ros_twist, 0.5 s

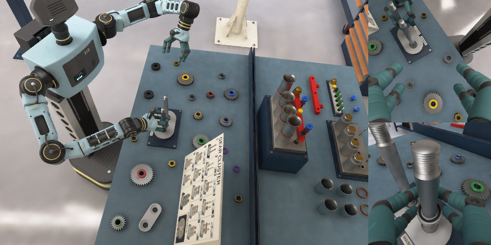R 519 47 985, 32 81 -49, 93 -38 -1, 12, tips 19 -17 128, 19 12 127, -19 26 131, -19 -26 131. L 427 289 1163, -8 -50 -86, -99 16 0, 80, tips 19 48 131, 19 -48 131, -19 -49 131, -19 48 131. Base. Camera 947 -588 2113, -25 49 -83, 87 49 3

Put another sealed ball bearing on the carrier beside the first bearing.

right_twist: {linear: {x: -0.001, y: 0.000, z: -0.102}, angular: {x: 0.00, y: 0.00, z: 0.00}}
right_gripper: {position: 0.013}
right_thumb: {thumb_x: 0.000, thumb_y: 0.000, thumb_z: 0.000}
right_index: {index_x: 0.000, index_y: 0.004, index_z: 0.001}
right_middle: {middle_x: 0.000, middle_y: 0.000, middle_z: 0.000}
right_ring: {ring_x: 0.000, ring_y: -0.002, ring_z: 0.001}
left_twist: {linear: {x: 0.000, y: 0.000, z: 0.000}, angular: {x: 0.00, y: 0.00, z: 0.00}}
left_gripper: {position: 0.080}
left_thumb: {thumb_x: 0.000, thumb_y: 0.000, thumb_z: 0.000}
left_index: {index_x: 0.000, index_y: 0.000, index_z: 0.000}
left_middle: {middle_x: 0.000, middle_y: 0.000, middle_z: 0.000}
left_ring: {ring_x: 0.000, ring_y: 0.000, ring_z: 0.000}
cmd_vel: {linear: {x: 0.000, y: 0.000}, angular: {z: 0.000}}
